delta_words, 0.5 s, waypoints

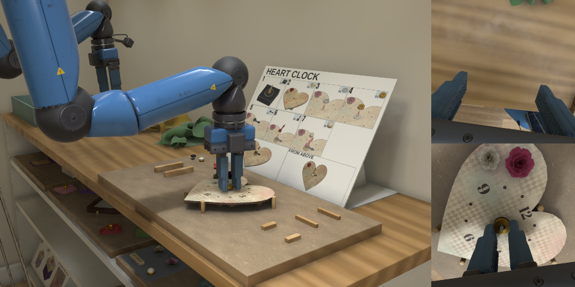R 26 323 916, 0 100 0, 95 0 33, 19. L -321 192 1403, 8 100 2, 54 -2 -84, 94. Base. Camera 384, 0 25 97, 100 1 0

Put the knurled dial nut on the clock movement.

R left 9 away 2 cw 61 open 10 L right 0 B500500500
